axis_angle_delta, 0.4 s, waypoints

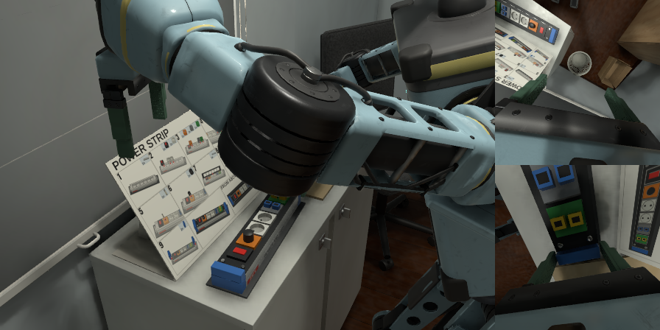R 368 -234 52, 0 0 -100, 97 -23 0, 80. L 508 264 459, 0 0 -100, 0 100 0, 110. Base. Camera 227 821 753, 20 -84 -51, -98 -22 -2

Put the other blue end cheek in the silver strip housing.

right position: 0.1 0.0 7.9; rotation: -0.69 0.69 -0.21 0.1
left position: 0.0 0.0 0.0; gripper: 11.0
base: 0.0 0.0 0.0
